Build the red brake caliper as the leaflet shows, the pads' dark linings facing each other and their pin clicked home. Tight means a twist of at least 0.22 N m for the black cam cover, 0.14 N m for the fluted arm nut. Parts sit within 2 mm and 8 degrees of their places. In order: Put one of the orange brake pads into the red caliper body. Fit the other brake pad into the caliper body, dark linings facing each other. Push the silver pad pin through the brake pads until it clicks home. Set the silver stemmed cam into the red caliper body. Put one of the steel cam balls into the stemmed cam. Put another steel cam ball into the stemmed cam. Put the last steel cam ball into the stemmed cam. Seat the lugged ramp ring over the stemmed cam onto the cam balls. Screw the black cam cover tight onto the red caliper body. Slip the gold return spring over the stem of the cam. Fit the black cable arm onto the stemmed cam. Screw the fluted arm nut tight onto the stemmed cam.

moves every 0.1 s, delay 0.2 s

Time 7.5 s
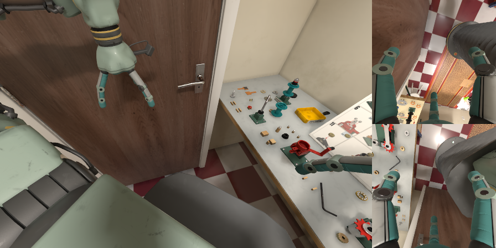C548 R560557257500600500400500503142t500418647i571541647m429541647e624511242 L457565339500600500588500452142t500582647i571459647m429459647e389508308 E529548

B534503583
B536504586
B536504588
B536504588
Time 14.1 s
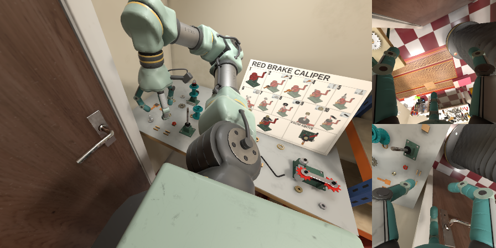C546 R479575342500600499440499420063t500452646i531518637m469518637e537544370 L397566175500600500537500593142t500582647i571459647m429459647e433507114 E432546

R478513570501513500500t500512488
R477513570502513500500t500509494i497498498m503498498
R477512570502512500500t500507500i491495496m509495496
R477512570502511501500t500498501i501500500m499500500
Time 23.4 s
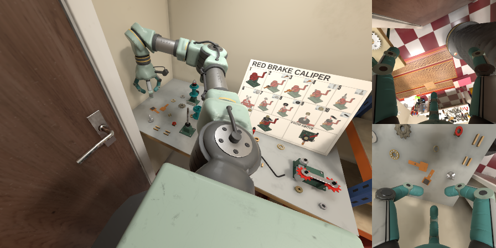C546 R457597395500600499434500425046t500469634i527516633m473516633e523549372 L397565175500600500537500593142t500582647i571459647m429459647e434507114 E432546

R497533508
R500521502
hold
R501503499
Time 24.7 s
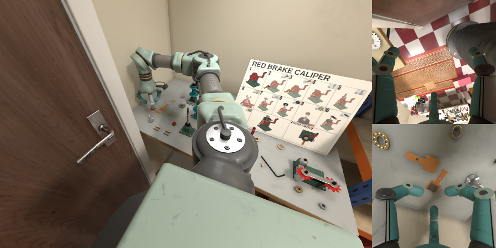C546 R454619401500600500436500423046t500469633i527516633m473516633e519556373 L397565174500600500537500593142t500582647i571459647m429459647e434507114 E432546

R501520500
R501512499
R501506499
hold
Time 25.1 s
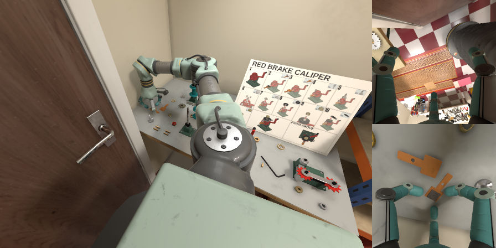C546 R454626401500600500436500423046t500469633i527516633m473516633e518558372 L397565174500600500537500593142t500582647i571459647m429459647e434507114 E432546

hold
hold
Rt500503500i496498500m505498500
hold
Ri496498500m504498500
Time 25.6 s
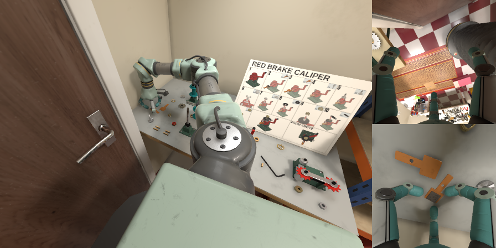C546 R454626402499600500436500423045t500470633i526515632m474515633e518558373 L397566175500600500537500593142t500582647i571459647m429459647e433507114 E432546

Rt500506500i496498500m504497500
Rm504497500
Ri496498500m504498500
Rt500503501m504498501
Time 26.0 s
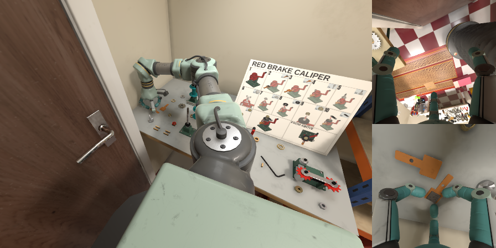C546 R454627402499600500436500423033t500476632i522513632m479512632e518558373 L397566175500600500537500593142t500582647i571459647m429459647e434507114 E432546

Ri497498501m504498501
Rt500499500i499500500m501500500
Rt500501498i496498498m504498497
Rt500502497i495497496m506497496
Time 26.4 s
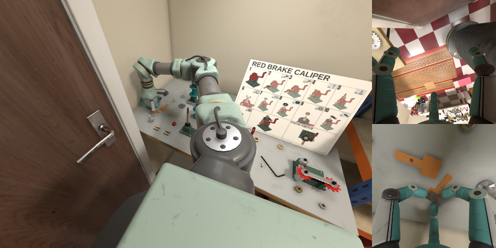C546 R454626402499600500436500423030t500477633i520512633m481511633e518558373 L397566175500600500537500593142t500582647i571459647m429459647e434507114 E432546

hold
Rm505498497
Rt500503499i495498498
hold
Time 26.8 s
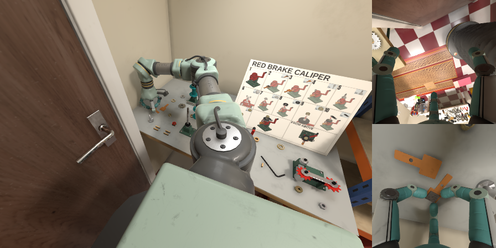C546 R454627402499600500436500423030t500476632i521511632m481510632e518558373 L397566175500600500537500593142t500582647i571459647m429459647e434507114 E432546

hold
R502493499
R502485499
R503472496
R504461491500501500500
R507449483500503500500
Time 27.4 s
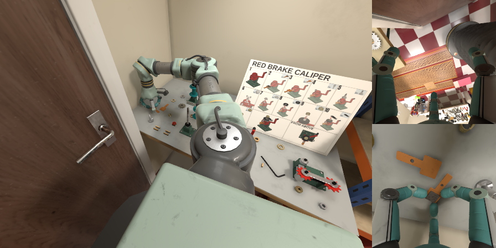C546 R454624401500600500436500423030t500477632i521511632m481511632e519557372 L397565174500600500537500593142t500582647i571459647m429459647e434507114 E432546

R510441476500505500500
R512436471500506500500
R512435469500506499500
R513435468500506499500
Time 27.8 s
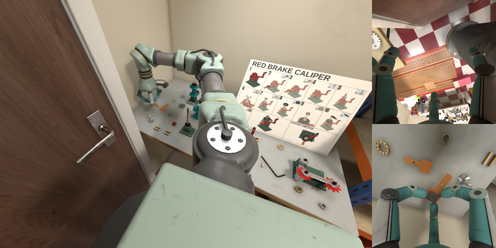C546 R456610397499600500434500425030t500477632i521511632m481511632e522554373 L397565174500600500537500593142t500582647i571459647m429459647e434507114 E432546

R512437468499506499500
R512443470499506500500
R511453474499505500500
R508468481
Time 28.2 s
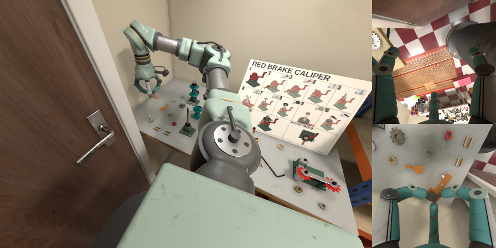C546 R460588386500600500428500430030t500477632i521511632m481511632e527547372 L397565175500600500537500593142t500582647i571459647m429459647e434507114 E432546

hold
Ri494498497m505497498
hold
hold
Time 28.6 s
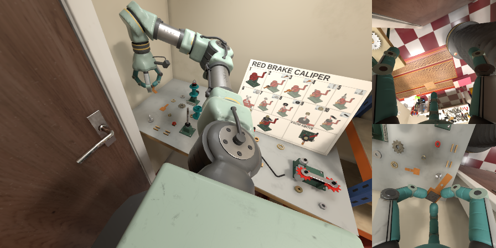C546 R462580382500600500427500432030t500477632i521511632m481511632e528545372 L397565175500600500537500593142t500582647i571459647m429459647e434507114 E432546

hold
B497501499
B489503495
B477506489
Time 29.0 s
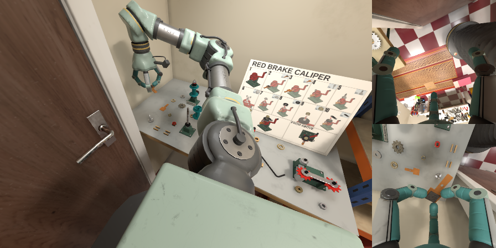C546 R462580381500600500427500432030t500477632i520511632m481510633e527545372 L397565175500600500537500593142t500582647i571459647m429459647e434507114 E432546

B464509483
B453512478
B444514474
B438516471
